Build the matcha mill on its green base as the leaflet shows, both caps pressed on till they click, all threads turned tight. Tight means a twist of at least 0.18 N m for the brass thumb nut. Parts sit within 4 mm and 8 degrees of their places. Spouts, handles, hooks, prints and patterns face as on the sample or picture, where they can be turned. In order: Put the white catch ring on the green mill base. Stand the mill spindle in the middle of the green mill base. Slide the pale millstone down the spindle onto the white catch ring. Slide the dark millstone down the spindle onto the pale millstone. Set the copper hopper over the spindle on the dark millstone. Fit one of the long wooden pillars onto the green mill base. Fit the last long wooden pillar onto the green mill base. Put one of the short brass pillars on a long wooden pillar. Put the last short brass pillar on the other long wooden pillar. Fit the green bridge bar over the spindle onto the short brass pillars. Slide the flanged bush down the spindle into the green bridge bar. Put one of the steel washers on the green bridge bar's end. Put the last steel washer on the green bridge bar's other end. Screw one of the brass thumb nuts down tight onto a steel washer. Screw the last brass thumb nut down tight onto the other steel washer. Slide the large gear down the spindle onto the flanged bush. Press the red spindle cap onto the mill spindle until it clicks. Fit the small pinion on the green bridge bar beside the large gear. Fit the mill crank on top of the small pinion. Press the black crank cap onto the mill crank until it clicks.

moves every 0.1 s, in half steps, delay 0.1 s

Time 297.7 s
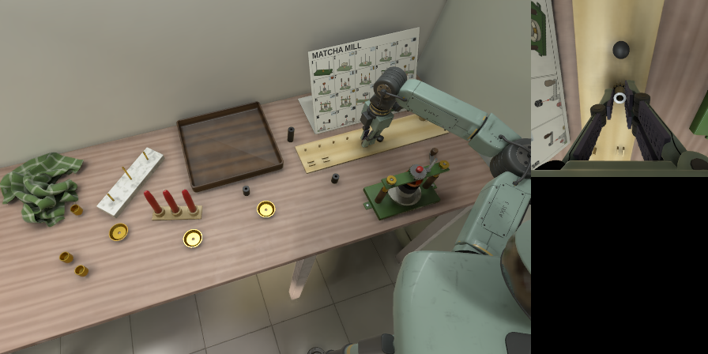C560 R586724422499600500539500408016e652667360

R503456494500498500500
R515436470500490500500
R528428447499484498500e535472464
R538422433500480500500
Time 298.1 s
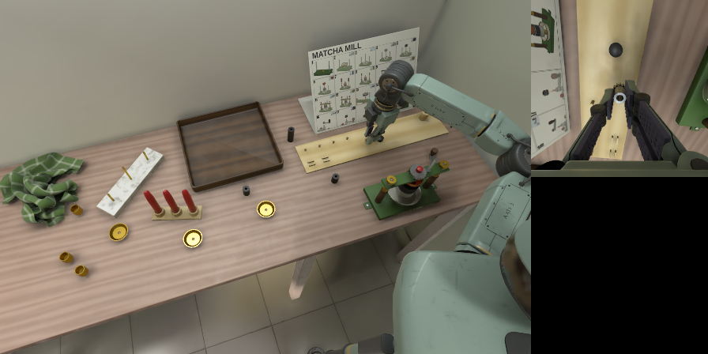C560 R588715418499600500543501410016e653663358

R540426429500478500500
R542426428497476499500
R541424426497476499500
R541424426497478499500
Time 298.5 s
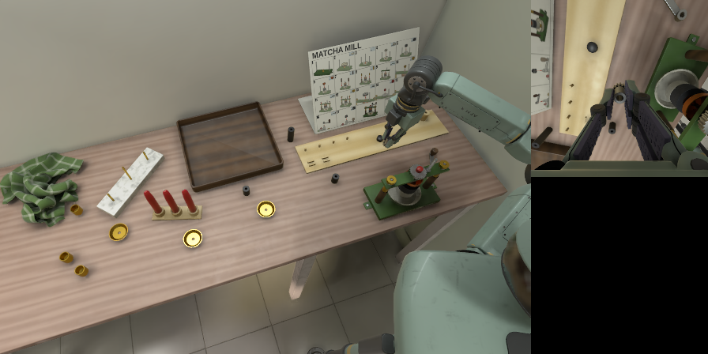C560 R596699403500600501557501418016e663657347

R541426426499478498500
R541424426497478499500
R541424426497476499500e529488449
R542430428497478499500e526494453
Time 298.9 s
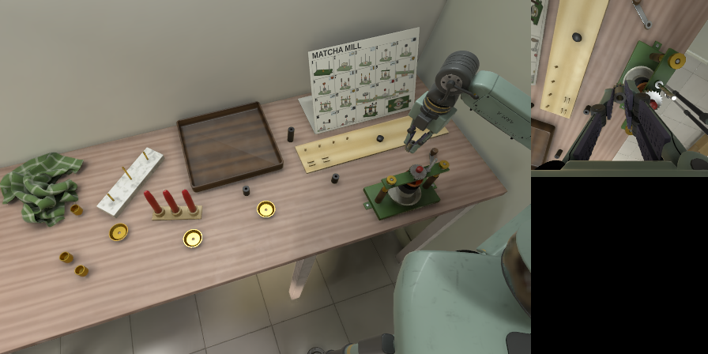C560 R604683388500600501569501428016e670652334

R540436429499478498500e524482440
R534454439497482499500e517472437
R524472454497486499500e513482451
R514488476498492501500e508496474
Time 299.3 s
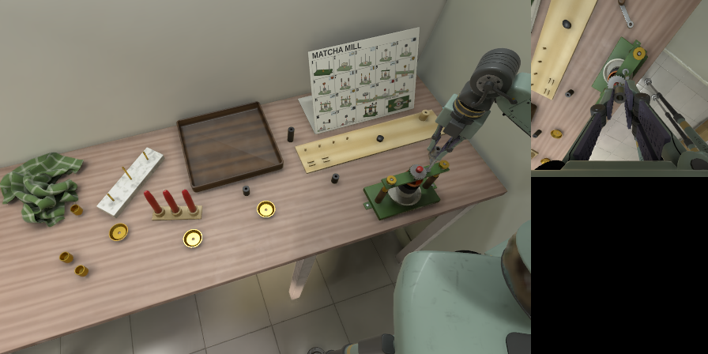C560 R612672374500600501579500438016e674648322

hold
hold
hold
R508512509
